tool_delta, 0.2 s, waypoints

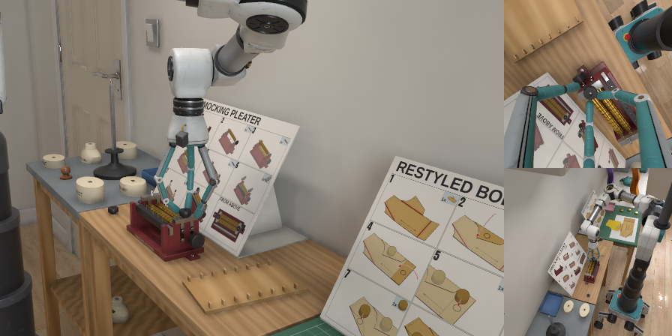R -122 406 1074, -1 100 -1, -85 -1 53, 33, tips 0 -23 199, 7 21 196, -18 14 199. Camera 500, 1 28 96, 100 -3 0

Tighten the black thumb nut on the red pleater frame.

R500499500500499461507t500500500i522493504m498499501
